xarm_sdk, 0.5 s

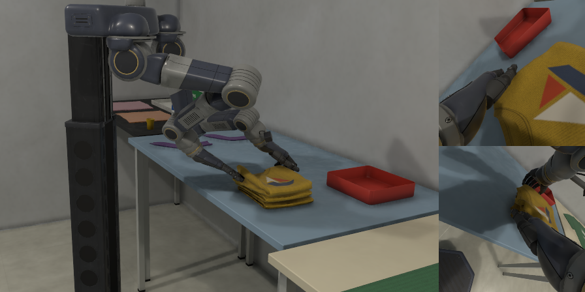R 266 5 32, 1 0 -100, 89 46 1, 31, tips 55 104 74, 27 144 97, 5 157 98, -17 144 98, -40 123 85. L 478 123 37, 0 0 -100, -87 -49 0, 0, tips 64 -95 80, 23 -81 105, 5 -82 111, -13 -78 106, -32 -69 91. Base. Camera 480 -1511 564, -12 96 -25, 99 13 2
right.set_servo_cartesian([265.5, 5.4, 31.7, 179.5, 0.1, 117.5])
right.set_gripper_position(279)
right.move_thumb(55.2, 104.0, 74.3)
right.move_index(26.9, 143.7, 97.0)
right.move_middle(4.9, 157.2, 97.5)
right.move_ring(-17.3, 144.4, 97.6)
right.move_little(-39.7, 123.0, 84.9)
left.set_servo_cartesian([477.8, 122.9, 37.3, -179.9, 0.1, -60.3])
left.set_gripper_position(0)
left.move_thumb(63.9, -95.4, 79.9)
left.move_index(23.1, -80.7, 104.7)
left.move_middle(5.2, -81.7, 110.5)
left.move_ring(-13.4, -78.0, 105.7)
left.move_little(-31.5, -68.6, 90.8)
base.move(0.0, 0.0, 0.0)

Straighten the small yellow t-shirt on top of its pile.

right.set_servo_cartesian([266.1, 5.8, 31.1, 179.9, 0.1, 117.8])
right.set_gripper_position(281)
right.move_thumb(55.8, 103.9, 74.9)
right.move_index(27.1, 143.3, 97.2)
right.move_middle(5.5, 157.6, 94.3)
right.move_ring(-17.2, 144.2, 97.8)
right.move_little(-39.7, 123.1, 84.7)
left.set_servo_cartesian([476.5, 121.5, 36.6, -180.1, 0.1, -60.4])
left.move_index(23.0, -80.6, 104.7)
left.move_middle(5.1, -79.2, 110.1)
left.move_ring(-13.4, -77.9, 105.6)
left.move_little(-31.6, -68.5, 90.8)
